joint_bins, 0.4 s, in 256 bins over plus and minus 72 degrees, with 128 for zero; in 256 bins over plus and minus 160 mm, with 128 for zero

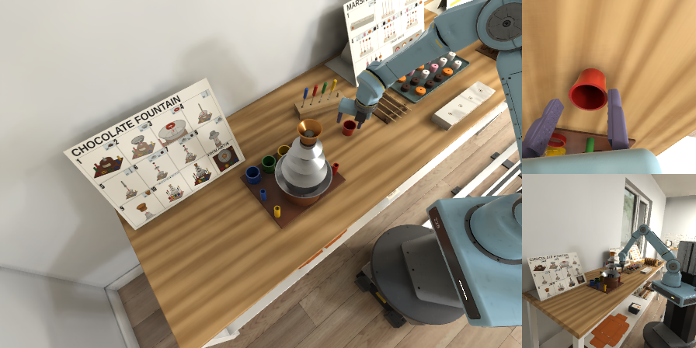R joints 56 40 2 109 -13 35 -123, 347 -398 833, 0 0 -100, -89 46 0, 59. Torso joints 489. Camera 659 190 1555, 4 -50 -87, -100 4 -7

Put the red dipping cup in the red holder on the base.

127 131 127 127 128 126 130 210 128
